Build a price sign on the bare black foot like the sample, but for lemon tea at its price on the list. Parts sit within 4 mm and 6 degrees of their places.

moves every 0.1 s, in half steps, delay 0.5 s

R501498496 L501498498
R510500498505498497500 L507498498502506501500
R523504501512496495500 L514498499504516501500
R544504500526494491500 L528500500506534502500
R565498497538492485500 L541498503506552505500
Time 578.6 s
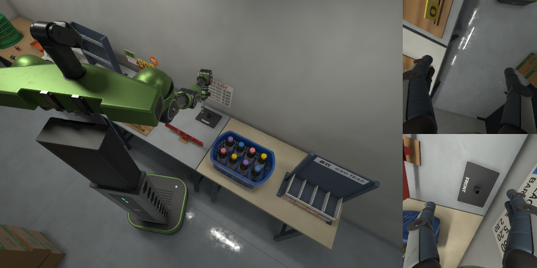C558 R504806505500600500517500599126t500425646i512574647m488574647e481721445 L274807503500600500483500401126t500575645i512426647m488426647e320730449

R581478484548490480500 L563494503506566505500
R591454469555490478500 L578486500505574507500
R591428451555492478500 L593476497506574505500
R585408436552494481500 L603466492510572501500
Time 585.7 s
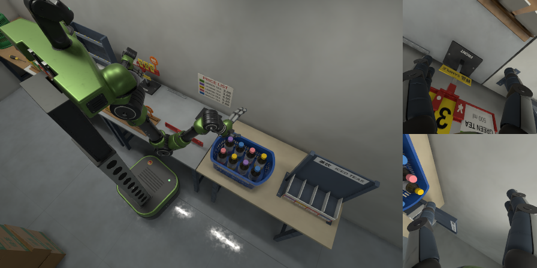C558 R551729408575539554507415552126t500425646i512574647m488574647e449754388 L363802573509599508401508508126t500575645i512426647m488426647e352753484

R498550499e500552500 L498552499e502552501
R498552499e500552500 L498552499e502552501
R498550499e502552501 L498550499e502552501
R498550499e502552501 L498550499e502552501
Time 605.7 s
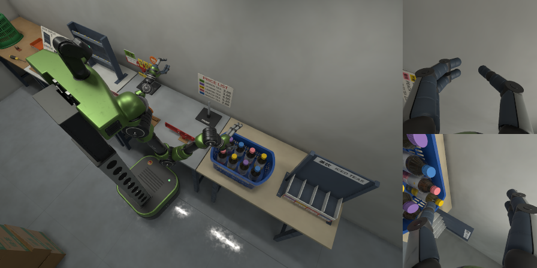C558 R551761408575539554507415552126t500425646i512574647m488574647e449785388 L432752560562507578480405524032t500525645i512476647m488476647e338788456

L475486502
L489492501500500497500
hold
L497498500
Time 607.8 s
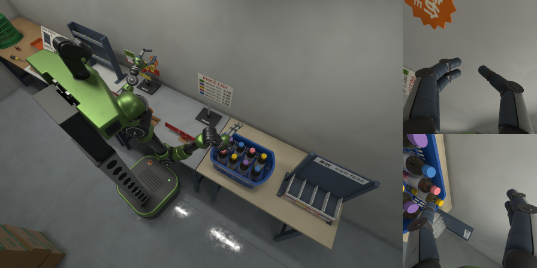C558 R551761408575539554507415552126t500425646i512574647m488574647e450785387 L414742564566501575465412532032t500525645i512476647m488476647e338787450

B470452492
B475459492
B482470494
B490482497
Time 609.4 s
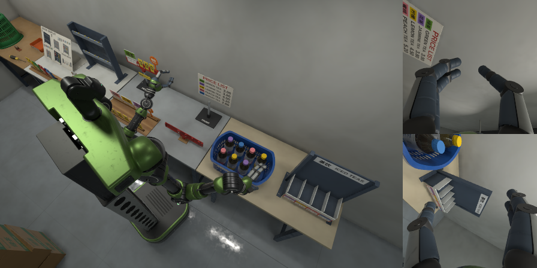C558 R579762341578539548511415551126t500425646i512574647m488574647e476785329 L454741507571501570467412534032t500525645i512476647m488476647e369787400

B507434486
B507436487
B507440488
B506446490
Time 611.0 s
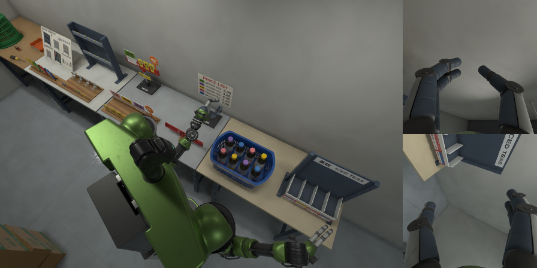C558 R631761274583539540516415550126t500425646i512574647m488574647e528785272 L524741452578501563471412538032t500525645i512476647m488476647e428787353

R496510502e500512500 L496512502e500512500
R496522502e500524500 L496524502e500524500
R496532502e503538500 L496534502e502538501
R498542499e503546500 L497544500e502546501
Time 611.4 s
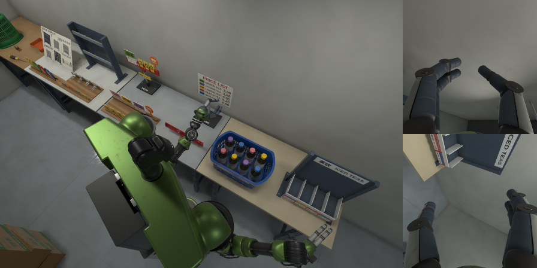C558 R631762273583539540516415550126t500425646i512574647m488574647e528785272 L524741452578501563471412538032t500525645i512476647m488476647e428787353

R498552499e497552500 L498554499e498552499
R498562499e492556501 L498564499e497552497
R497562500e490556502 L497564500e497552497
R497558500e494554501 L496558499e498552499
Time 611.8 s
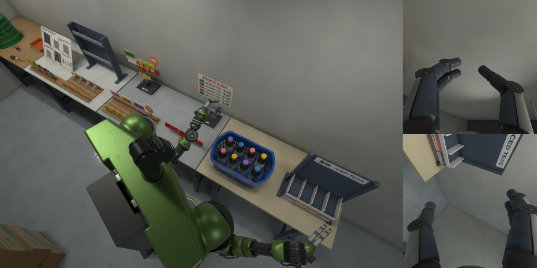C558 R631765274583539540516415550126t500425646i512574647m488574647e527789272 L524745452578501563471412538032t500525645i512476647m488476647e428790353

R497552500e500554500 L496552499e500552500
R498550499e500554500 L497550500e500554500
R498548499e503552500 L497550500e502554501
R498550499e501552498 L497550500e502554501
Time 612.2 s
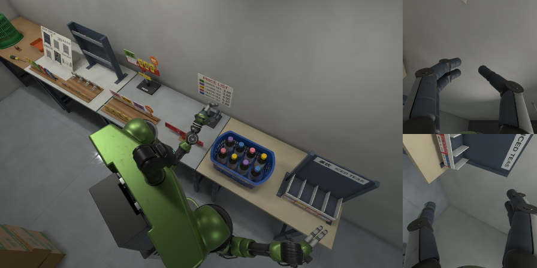C558 R631774273583539540516415550126t500425646i512574647m488574647e527795272 L524753452578501563471412538032t500525645i512476647m488476647e428796353

R497552500e500554500 L497554500e500554500
R497552500e500554500 L497552500e500554500
R497552500e500554500 L497554500e500554500
R497550500e500554500 L498550499e502554501
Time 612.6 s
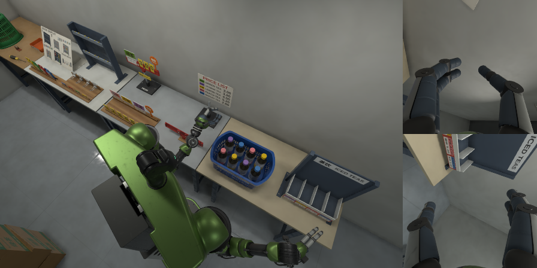C558 R631784273583539540516415550126t500425646i512574647m488574647e526807272 L524764452578501563471412538032t500525645i512476647m488476647e428808353

R498552499e500554500 L498554499e500554500
R498550499e501554498 L498552499e500554500
R498552499e500554500 L497554500e500554500
R497550500e503554500 L497550500e502554501
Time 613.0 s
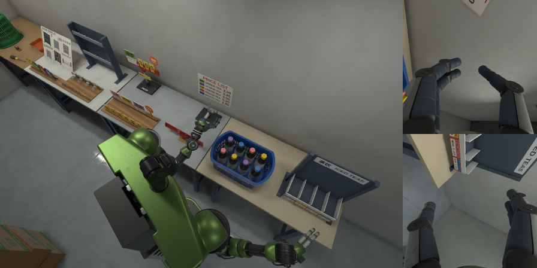C558 R631792274583539540516415550126t500425646i512574647m488574647e526813272 L524772452578501563471412538032t500525645i512476647m488476647e428814353

R497554500e500554500 L497554500e500554500
R497554500e500554500 L497552500e500554500
R498552499e500554500 L497554500e500554500
R498552499e500554500 L497552500e500554500
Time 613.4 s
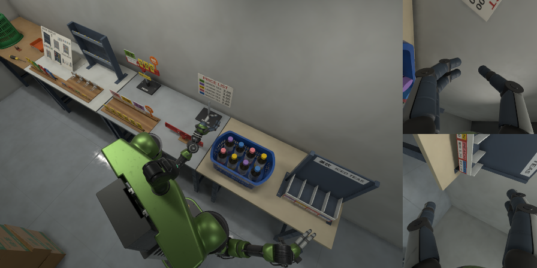C558 R631802273583539540516415550126t500425646i512574647m488574647e526825272 L524782452578501563471412538032t500525645i512476647m488476647e428826353

R498550499e500554500 L498552499e500554500
R497550500e503552500 L498550499e502554501
R497550500e503554500 L498552499e500554500
R497550500e503554500 L497552500e502554501
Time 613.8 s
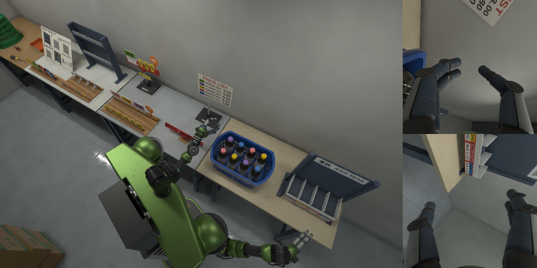C558 R631810274583539540516415550126t500425646i512574647m488574647e526832272 L524790452578501563471412538032t500525645i512476647m488476647e428833353

R498548499e504554498 L497548500e502554501
R498540499e510552498 L497540500e505554504
R498530499e510540498 L498530499e505542504
R497518500e506524499 L498518499e503526503
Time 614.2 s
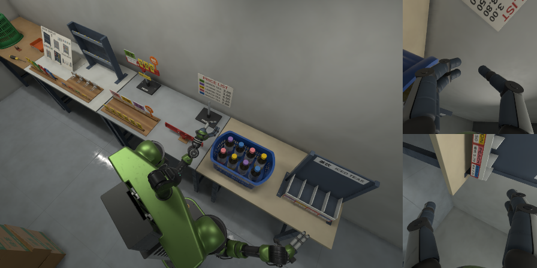C558 R631819273583539540516415550126t500425646i512574647m488574647e526841272 L524799452578501563471412538032t500525645i512476647m488476647e428842353

L498508499
hold
hold
L492494504496500489500
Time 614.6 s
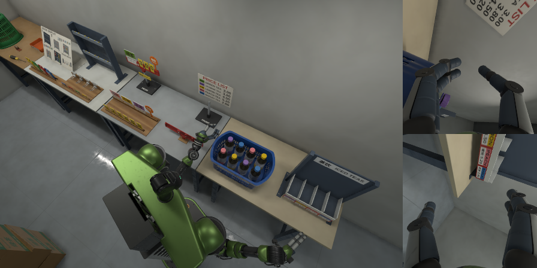C558 R631828273583539540516415550126t500425646i512574647m488574647e528852272 L524808452578501563471412538032t500525645i512476647m488476647e428853353

L486488507492500478500
L476476514487502460500
L467468517481502445500
L458462522477504431500
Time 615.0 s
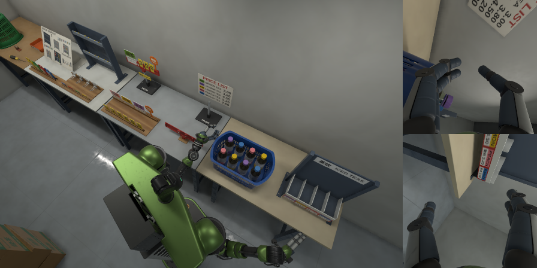C558 R631829273583539540516415550126t500425646i512574647m488574647e528853272 L524809452578501563471412538032t500525645i512476647m488476647e428854353

L451460521476504423500
L446462520477504418500
L443466518480504418500
L442472517480504418500
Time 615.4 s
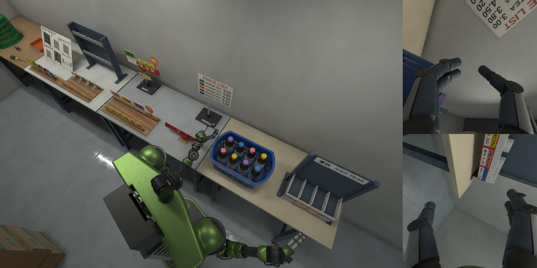C558 R631829273583539540516415550126t500425646i512574647m488574647e528853272 L521805453578490562455422544032t500525645i512476647m488476647e429854353

L440478515480504418500
L439484514481506416500
L436490514481506416500
L437496513484504416500
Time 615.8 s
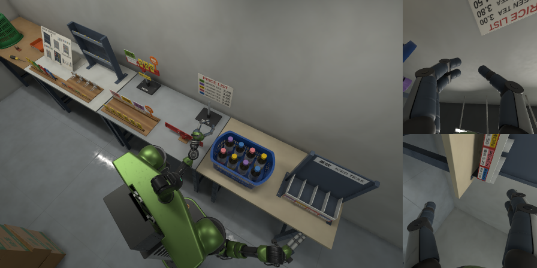C558 R631829274583539540516415550126t500425646i512574647m488574647e528853272 L512798457569465563428456554032t500525645i512476647m488476647e430855354

L440500512484504416500
L443506512484504416500
L443510512487504416500
L444514511488504414500
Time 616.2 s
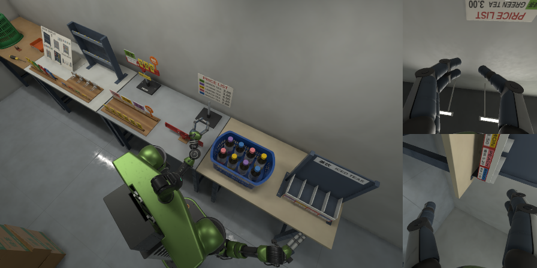C558 R631829273583539540516415550126t500425646i512574647m488574647e528853272 L503795459551445566419495559032t500525645i512476647m488476647e430855355

L445516509490502416500
L450516507492502415500
L451518506495500415500
L452520504498498415500
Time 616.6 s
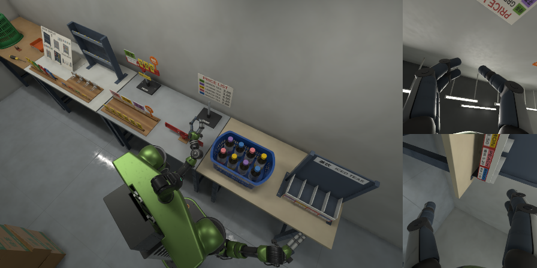C558 R631829274583539540516415550126t500425646i512574647m488574647e528853272 L491795462519432571432544559032t500525645i512476647m488476647e432855358

L452522504501496415500
L456524502501494415500
L459524502502492416500
L463526500503490419500
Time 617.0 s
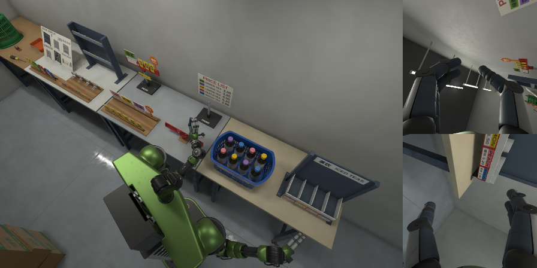C558 R631829274583539540516415550126t500425646i512574647m488574647e528853272 L482798463486435574463573557032t500525645i512476647m488476647e435855361

L466528500503488422500
L470530498503486424500
L474530497505486426500
L478532498506484427500
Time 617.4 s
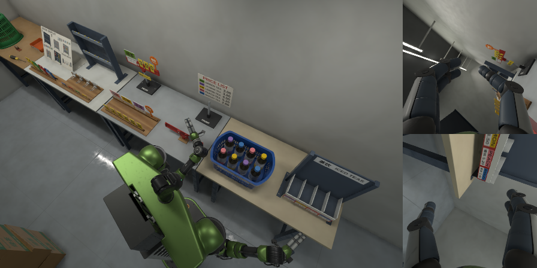C558 R631829274583539540516415550126t500425646i512574647m488574647e528853272 L474802464454449573501582557032t500525645i512476647m488476647e440855364

L483532496505482429500
L487532497504480430500
L490532497505480431500
L491532495504478433500
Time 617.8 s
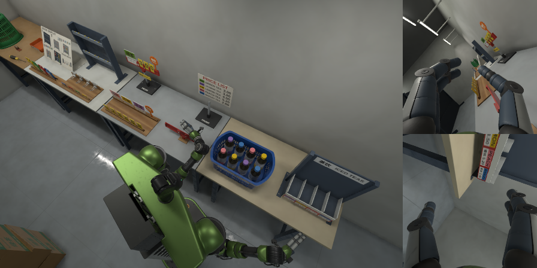C558 R631829274583539540516415550126t500425646i512574647m488574647e528853272 L468808464432474568532573560032t500525645i512476647m488476647e445855368

L495532493504476433500
L498530493504474433500
L502528494503472434500
L504526495501470436500
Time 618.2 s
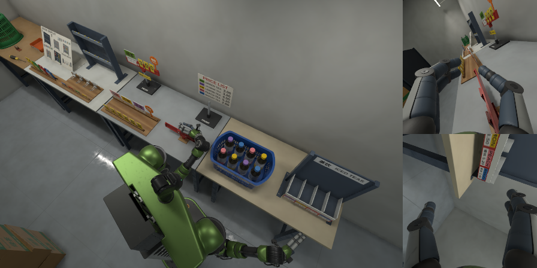C558 R631829274583539540516415550126t500425646i512574647m488574647e528853272 L466814463420503560552554567032t500525645i512476647m488476647e449854373

L504522495502470439500
L504518495501472446500
L504514495500476456500
L503510497501482467500
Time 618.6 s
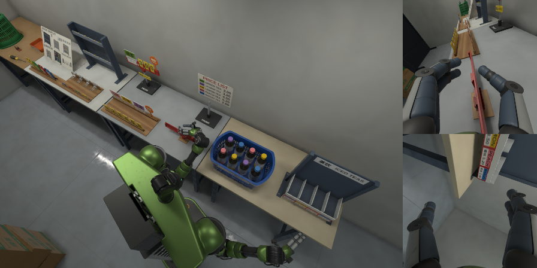C558 R631829274583539540516415550126t500425646i512574647m488574647e528853272 L465820462419534548558530576032t500525645i512476647m488476647e453853377

L500506497501486477500
L498502499500492487500
L498500499
hold
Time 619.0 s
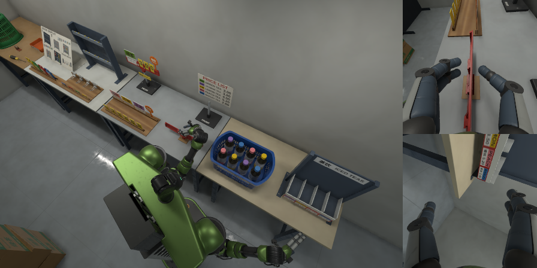C558 R631829274583539540516415550126t500425646i512574647m488574647e528853272 L466824461428559535551511585032t500525645i512476647m488476647e457851383

hold
L497514500500498500500t500496500i500505500m500505500
L496528502
L495546503498498499500t500496500i500505500m500505500
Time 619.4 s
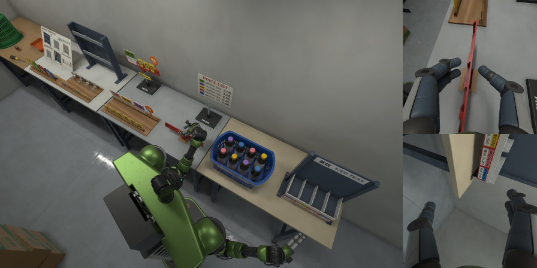C558 R631829274583539540516415550126t500425646i512574647m488574647e528853272 L467825460432566531547506588032t500525645i512476647m488476647e458851384

L496556502t500496500i500505500m500505500
L497554500t500496500i500505500m500505500
L497542500t500496500i500505500m500505500
L497524500t500496500i500505500m500505500
Lt500496500i500505500m500505500
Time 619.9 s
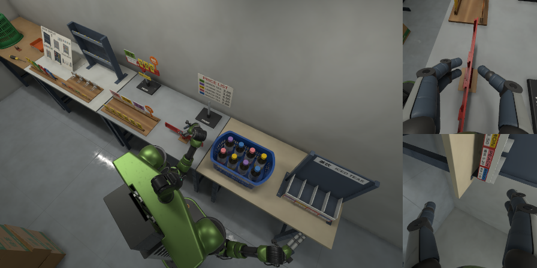C558 R631829274583539540516415550126t500425646i512574647m488574647e528853272 L467828461432566530546506589025t500522645i512480647m488480647e456852383

L498504499t500496500i500505500m500505500
Lt500496500i500505500m500505500
Lt500496500i500505500m500505500
Lt500496500i500505500m500505500
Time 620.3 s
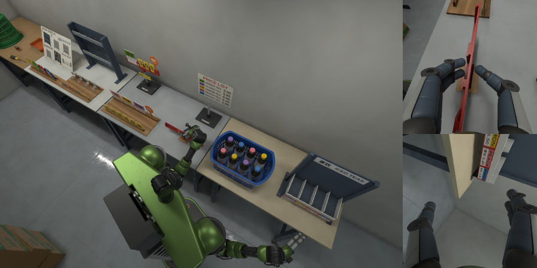C558 R631829274583539540516415550126t500425646i512574647m488574647e528853272 L466837461432567530545507589015t500517645i512485647m488485647e452853379

Lt500496501i500505500m500500499
Lt500498499i500502499m500503499
L498488499t500491495i500507496m500508496
L498468499t500485491i500512493m500514494
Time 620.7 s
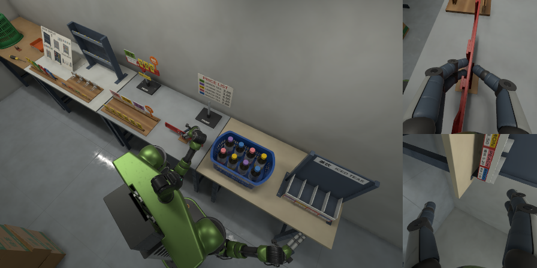C558 R631829274583539540516415550126t500425646i512574647m488574647e528853272 L466838461432567530546507589006t500513645i512490647m488490647e452853378

L498444499503500500500t500483491i500514493m500515493
L503424497504502501500t500482491i500515493m500515493
L517410496512504505500t500485492i500513494m500513494
L536400494520508507500t500488495i500511496m500510496
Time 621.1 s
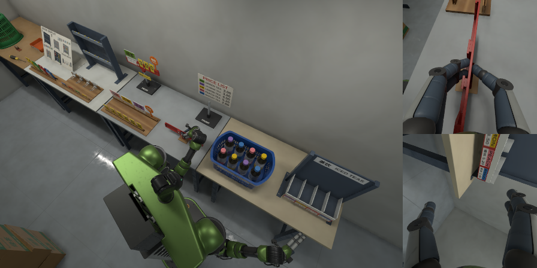C558 R631829274583539540516415550126t500425646i512574647m488574647e528853272 L466838461432567530546507589002t500511646i512493647m488491647e452853378

L559392498525510508500t500487494i500511495m500511495
L576390506524510509500t500485493i500513494m500512495
L586396522t500483491i500515492m500514493
L589404543505502504500t500482490m500515493
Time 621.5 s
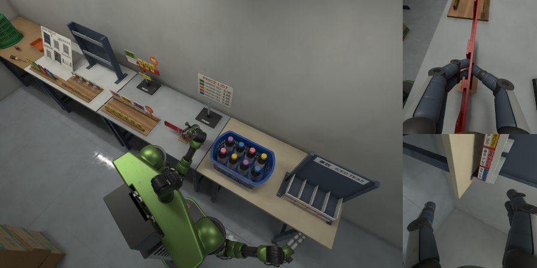C558 R631829274583539540516415550126t500425646i512574647m488574647e528853272 L467828461432566531546505588000t500509644i512494646m488493646e457851383

L587412565494496501500
L583418582487492497500
L578426594481488495500
L575434604480488493500
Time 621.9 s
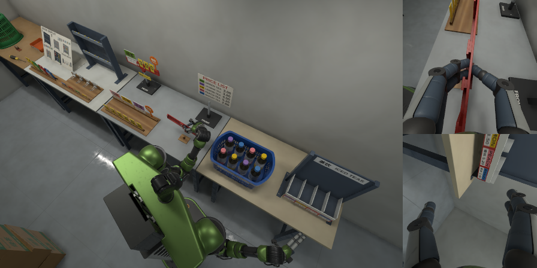C558 R631829273583539540516415550126t500425646i512574647m488574647e528853272 L477811461431558543551496586000t500509644i512494646m488493646e469846389

L569442610482492493500
L566450615488498493500
L558462614
R498498499 L552476609498506493500
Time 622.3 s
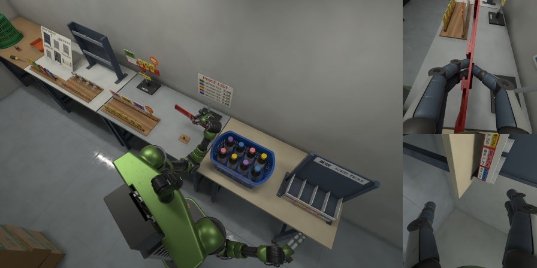C558 R631829274583539540516415550126t500425646i512574647m488574647e527853272 L492796472430559539548500587000t500509644i512494646m488493646e486831405

L544490597
L536500582499504494500
L527506564499502494500
L518506547
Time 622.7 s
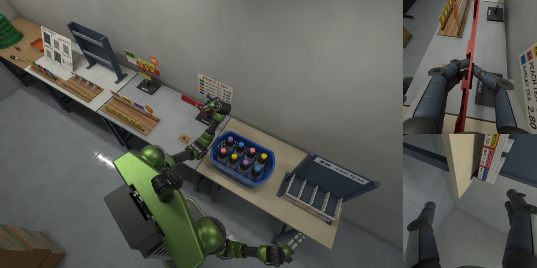C558 R631829274583539540516415550126t500425646i512574647m488574647e527853272 L504786491430565530544507589000t500509644i512494646m488493646e495811419

L511506530
L504502514500502497500
hold
hold
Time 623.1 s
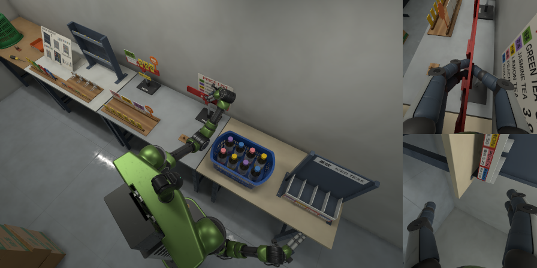C558 R631829274583539540516415550126t500425646i512574647m488574647e528853272 L512785507432567530546507589000t500509644i512494646m488493646e497800426

L498498499
hold
hold
L498502496500502497500
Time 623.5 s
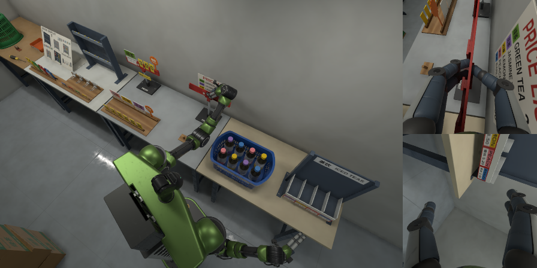C558 R631829274583539540516415550126t500425646i512574647m488574647e528853272 L514785512433568530546507588000t500509644i512494646m488493646e497797428

L499506494501504496500
L498510493501504496500
L498512496
L497512497
L498514499
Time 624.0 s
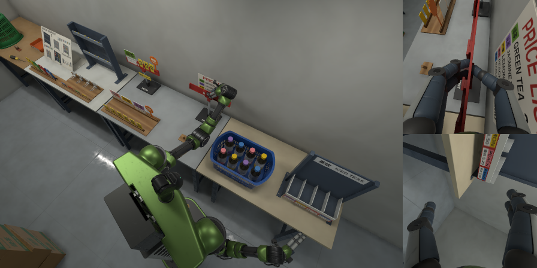C558 R631829274583539540516415550126t500425646i512574647m488574647e528853272 L514786512434568530547506588000t500509644i512494646m488493646e496797428

L498514499
L498514499
L498512499
L498512499
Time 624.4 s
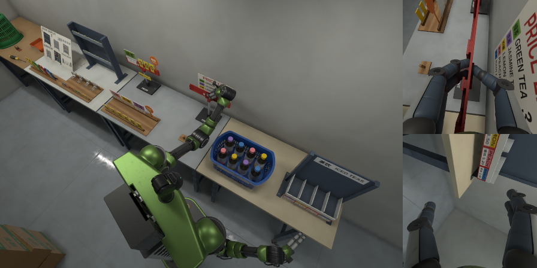C558 R631829274583539540516415550126t500425646i512574647m488574647e528853272 L514788511435569532548505587000t500509644i512494646m488493646e496800427

L498512499
L498512499
L498512499
L498512499
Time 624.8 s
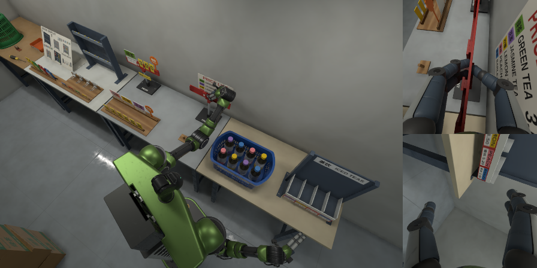C558 R631829274583539540516415550126t500425646i512574647m488574647e528853272 L514791511435569532548505587000t500509644i512494646m488493646e495802426

L498512499t500483492
L497512500
L496512499
L497514497
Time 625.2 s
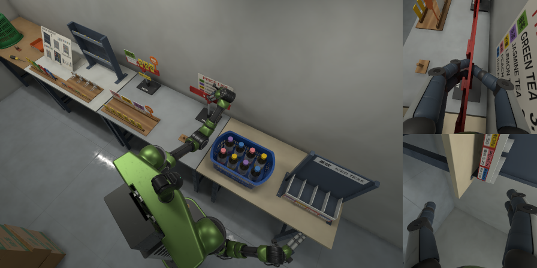C558 R631829274583539540516415550126t500425646i512574647m488574647e528853272 L514793511435569532548505587000t500509644i512494646m488493646e495803426

L498510499
L498498499
hold
hold
